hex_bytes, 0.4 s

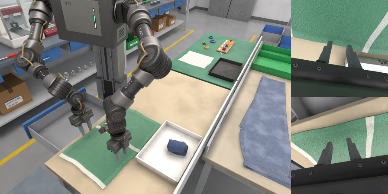R -283 790 715, 20 97 -15, 59 0 80, 36. L -87 788 571, 8 99 -6, 59 0 81, 36. Base. Camera 1692, 2 61 79, 100 -3 0

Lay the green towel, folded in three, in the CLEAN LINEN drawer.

8317E58D180781B7FFACD8217E48EB800800800AC7800800800
